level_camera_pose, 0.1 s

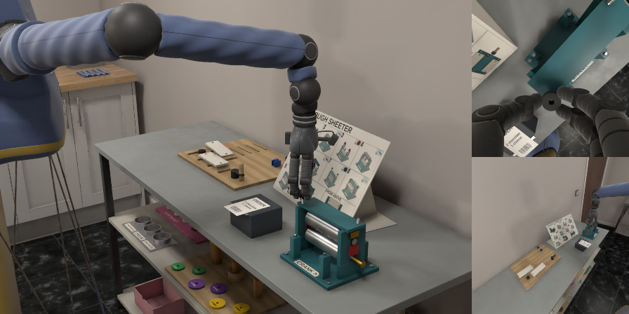R 159 622 1451, 0 100 0, -33 0 -95, 19, tips 0 -22 176, 15 19 178, -15 20 178. Base. Camera 812, -1 34 94, 100 3 0
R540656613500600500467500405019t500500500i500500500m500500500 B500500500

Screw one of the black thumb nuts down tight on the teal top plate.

R540657613500600500467500405004t500509497i500494498m500492497
